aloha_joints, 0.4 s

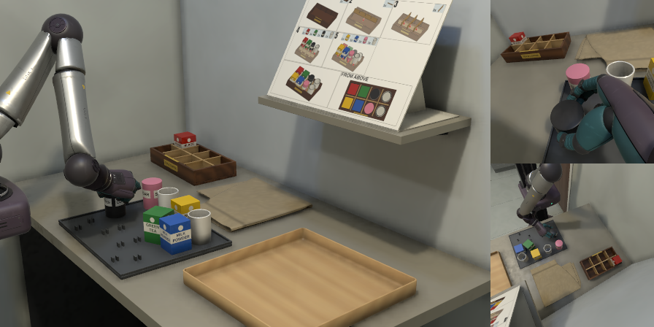R joints -9 46 -53 138 -72 -88 83, 387 -20 77, 13 73 -67, 98 -18 0, 49, tips 15 15 124, 24 79 125, 6 80 125, -10 40 61, -21 40 55. Torso joints 629. Base. Camera -342 -1607 717, 56 77 -32, 81 -59 -2
[-0.150, 0.807, -0.933, 2.416, -1.261, -1.539, 1.444, 0.51, 0.015, 0.015, 0.124, 0.024, 0.079, 0.125, 0.006, 0.080, 0.125, -0.010, 0.040, 0.061, -0.021, 0.040, 0.055, 0.629, 0.000, 0.000, 0.000]

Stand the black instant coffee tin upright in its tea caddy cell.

[-0.431, 0.522, -1.147, 2.365, -1.402, -1.340, 1.751, 0.36, 0.016, 0.025, 0.124, 0.024, 0.074, 0.125, 0.006, 0.074, 0.124, -0.010, 0.040, 0.058, -0.021, 0.040, 0.053, 0.629, 0.000, 0.000, 0.000]
